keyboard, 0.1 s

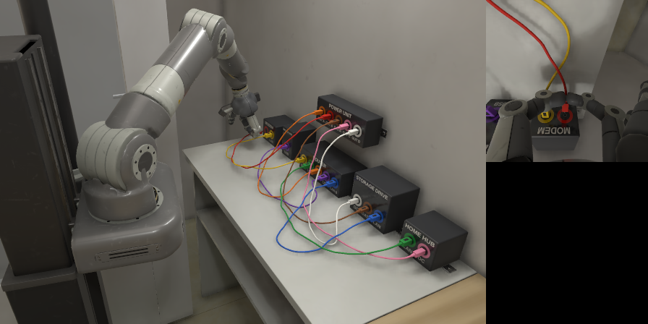R 34 607 1371, 23 96 14, -43 -3 90, 0, tips 0 -14 158, 30 126 155, 0 8 160, -30 125 157. Camera 648, 0 47 88, 100 0 0

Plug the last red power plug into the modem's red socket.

> d2 w2
